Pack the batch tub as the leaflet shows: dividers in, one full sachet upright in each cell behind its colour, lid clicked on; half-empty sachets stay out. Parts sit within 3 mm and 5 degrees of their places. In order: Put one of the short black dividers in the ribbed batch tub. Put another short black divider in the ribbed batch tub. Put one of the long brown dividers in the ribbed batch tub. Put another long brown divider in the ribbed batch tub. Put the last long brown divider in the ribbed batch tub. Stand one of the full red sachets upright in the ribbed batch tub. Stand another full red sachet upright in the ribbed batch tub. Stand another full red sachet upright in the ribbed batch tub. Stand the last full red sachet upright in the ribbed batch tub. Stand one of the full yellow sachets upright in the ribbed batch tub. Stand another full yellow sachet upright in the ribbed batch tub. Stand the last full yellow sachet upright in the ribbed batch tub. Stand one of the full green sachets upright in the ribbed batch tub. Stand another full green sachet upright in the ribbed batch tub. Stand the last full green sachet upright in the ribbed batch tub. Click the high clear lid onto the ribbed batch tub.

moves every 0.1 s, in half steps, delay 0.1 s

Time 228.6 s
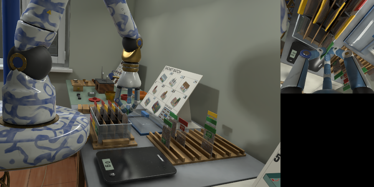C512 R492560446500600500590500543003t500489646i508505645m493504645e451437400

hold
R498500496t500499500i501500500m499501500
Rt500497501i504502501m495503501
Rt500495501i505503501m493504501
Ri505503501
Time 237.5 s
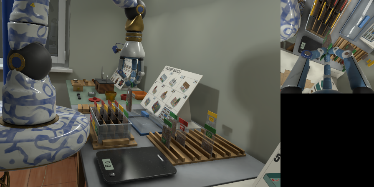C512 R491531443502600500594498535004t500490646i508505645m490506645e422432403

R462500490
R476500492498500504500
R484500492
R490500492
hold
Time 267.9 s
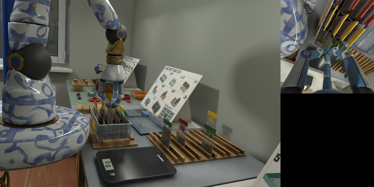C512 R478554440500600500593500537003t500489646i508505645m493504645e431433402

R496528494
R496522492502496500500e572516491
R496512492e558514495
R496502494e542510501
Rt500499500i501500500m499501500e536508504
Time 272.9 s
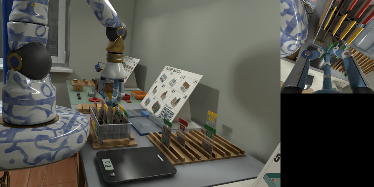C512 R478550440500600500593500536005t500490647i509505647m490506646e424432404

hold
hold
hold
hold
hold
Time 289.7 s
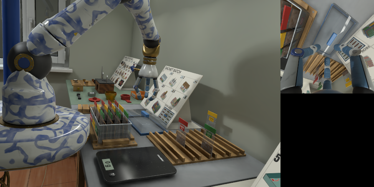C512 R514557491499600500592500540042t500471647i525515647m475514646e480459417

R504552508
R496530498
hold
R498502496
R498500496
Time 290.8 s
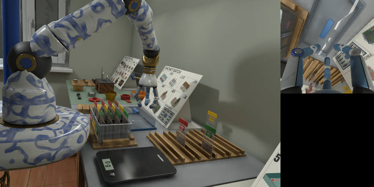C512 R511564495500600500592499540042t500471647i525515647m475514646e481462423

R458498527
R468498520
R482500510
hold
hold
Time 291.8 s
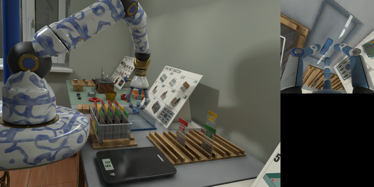C512 R503572502499600500593501536042t500471647i525515647m475514646e480465429

R498524498
R498508496
hold
Rt500503500i497498500m502499500
Rt500506500i495497500m504498500
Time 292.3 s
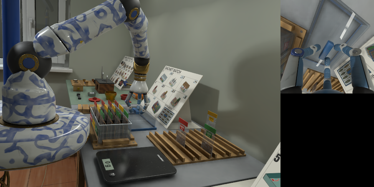C512 R503575502500600500593500537041t500471647i525515647m475515646e482467430

hold
Rt500506500i495497500m504498501
Rt500505500i495497500m504497501
Ri495497500m504497500
Rt500504498i495497498m505497498
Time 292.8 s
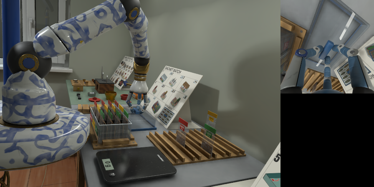C512 R503574501500600500593500537028t500479647i519511647m480512647e482467430

Rt500508496i491495495m509494495
Rt500509496i490494495m510494495
Ri492494495
Rt500509496i493493496m507493496
Rt500511495i493492495m507492496
Ri493492496
Rm506492496
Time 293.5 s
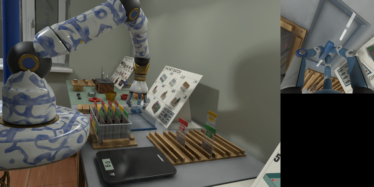C512 R503575502499600500593501537019t500481646i514510645m487510645e482467430

hold
R498494498t500511496i494491496m505492497
R498474498
R498450496
R498424496t500511495i497492497m504493497
R496408496t500510496i499494498m501494498
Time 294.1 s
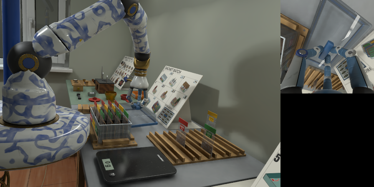C512 R503565502500600500593500537019t500480647i514509645m486509645e479462427

R494402496t500508496i500495499m500495499
R492404490t500508497i501495500m499496500
R480418466m499496500e488488494
R465436442i500495499m499495499e484480478
R451464421m499495499
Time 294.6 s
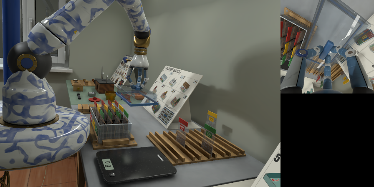C512 R499541495500600500593500536021t500480647i515509645m485510645e469450417

R441488409t500507497i501496499m498496500
R439498403i502497500m498497500
R439498399500502502500
R439496399m498497500
R439494405
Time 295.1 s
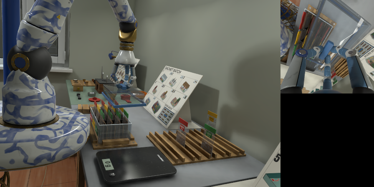C512 R483540470500600500593499535021t500480647i515509645m485510645e445436403

R449494419
R461494437
R476494462498500504500
hold
hold
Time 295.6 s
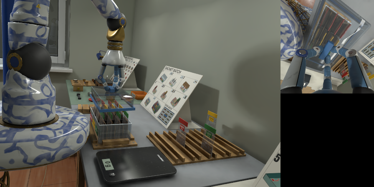C512 R476541459499600499594501535021t500480647i515509645m485510645e426432404

R490494488
hold
R492500488
R492508488500498504500
R492512490
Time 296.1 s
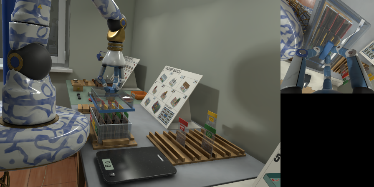C512 R475542459498600499594502535021t500480647i515509645m485510645e429432403

R494514490500500502500
R494518490
R494522492
R496524494
R494524494
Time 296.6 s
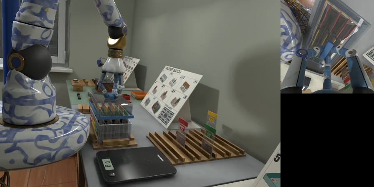C512 R475549459497600498594503535021t500480647i515509645m485510645e439434402

R494518494
R496510494504500500500
R496508494
R496506494
R496502494
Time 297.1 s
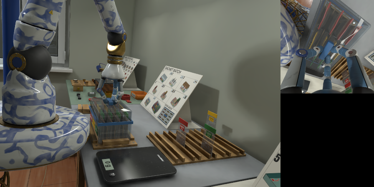C512 R475554459497600499594503535021t500480647i515510645m485510645e444435402

Rt500508496i500495499m499495499
Rt500509496i500494499m500495499
Rt500509496i499493498m500494499
Rt500511495i497492497m503493498
R494500494m503492498e552518509
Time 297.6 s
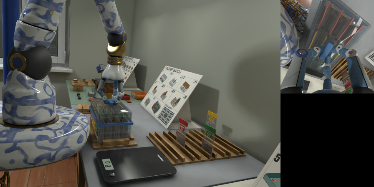C512 R475554459497600499594503535020t500481646i514510645m485510645e445435402

R496506494i498491497
R496508494t500510496
R494512494i492493495m509493495
hold
hold
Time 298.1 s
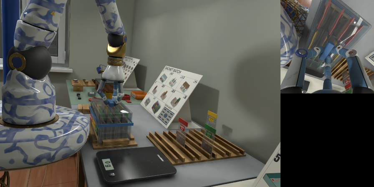C512 R475555459497600499594503535019t500482645i513511644m486511644e447436401

R496502496i492492496
R496494494
R494488494
R494484494
R496484494i495493497m506493497
Rt500509496i497495498m503495498
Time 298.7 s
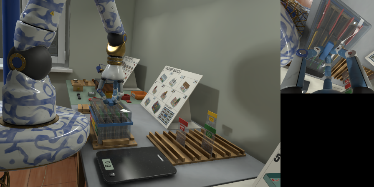C512 R475554459497600499594503535017t500481646i511510644m488510644e444435401

Rt500508497i498495498
Rt500506498i499496499m501496499
Rt500505498i501497499m500497499
Rt500505498i502498500m498498500
Rt500504498i503498500m497498500
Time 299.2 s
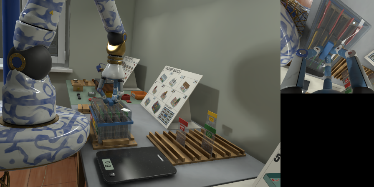C512 R475554459497600499594503535019t500480647i512510645m488510644e444435401

Ri502498500
Ri501498500m499498500
R494494494t500505498i497497499m503496499
R494500494t500507497i495495497m505495497
R496502494t500504498i497497498m503497498
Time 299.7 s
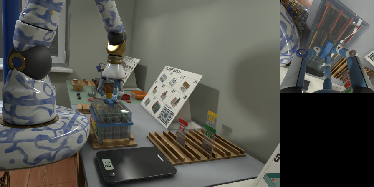C512 R475554459497600499594503535020t500480647i513511645m486511645e445435401

R496500494t500500501i501500500m500499500
Rt500498501i502500501m498500501
Rt500498501i503501501m497501501
R494498494t500497499i503501500m496501500
Rt500497499i504501500m496501500
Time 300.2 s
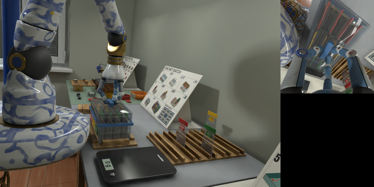C512 R475554459497600499594503535023t500479647i514512645m486512645e445435401

Rt500495500i507502501m493502501
Rt500496500i509502501m491502501
R496496494i508501501m491501501
Ri504500501m496500501
R496488494t500495500i504502501m496502501
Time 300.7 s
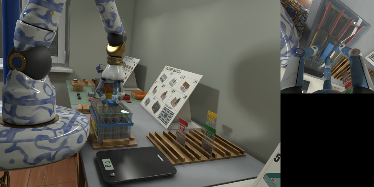C512 R475555459497600499594503535039t500473646i524514646m476514646e445435401

R496468494t500494500i505503501m495503501
R494446492i504502500m496502500
R494428490500500500500m498501500
R494418490t500499500
R492416488498498502500
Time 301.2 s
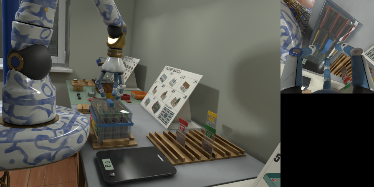C512 R475543459498600499594502535049t500468646i528516646m471517647e428432404

R490422486
R490438484
R488456482
R488478482
hold
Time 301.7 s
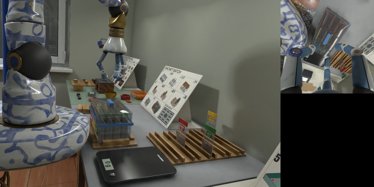C512 R475527459498600499594502535049t500467647i528516646m471517647e414433408

hold
hold
hold
hold
hold
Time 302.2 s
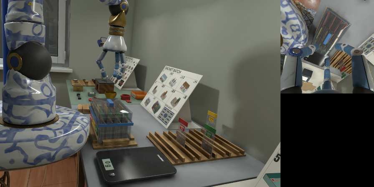C512 R475527459497600499593503535049t500467647i528516646m471517647e414433408

hold
hold
hold
hold
hold
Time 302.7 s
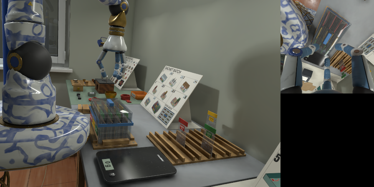C512 R475527459497600499594503535049t500467647i528516646m471517647e414433408

done
